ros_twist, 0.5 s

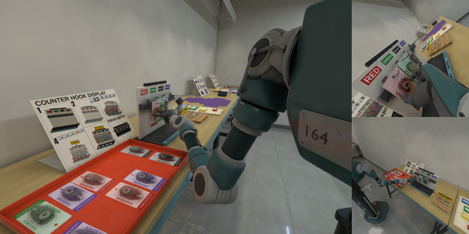R 271 -732 156, 82 -57 -7, -57 -82 -1, 23, tips 14 23 124, 15 76 126, 6 45 63, -10 43 56, -22 42 51. Base. Camera 327 156 400, -16 -94 -28, -99 17 2

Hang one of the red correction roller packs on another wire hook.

twist: {linear: {x: 0.052, y: -0.035, z: -0.003}, angular: {x: 0.00, y: 0.00, z: 0.00}}
gripper: {position: 0.008}
thumb: {thumb_x: 0.000, thumb_y: 0.000, thumb_z: 0.000}
index: {index_x: 0.000, index_y: 0.000, index_z: 0.000}
middle: {middle_x: 0.000, middle_y: 0.000, middle_z: 0.000}
ring: {ring_x: 0.000, ring_y: 0.000, ring_z: 0.000}
little: {little_x: 0.000, little_y: 0.000, little_z: 0.000}
cmd_vel: {linear: {x: 0.000, y: 0.000}, angular: {z: 0.000}}
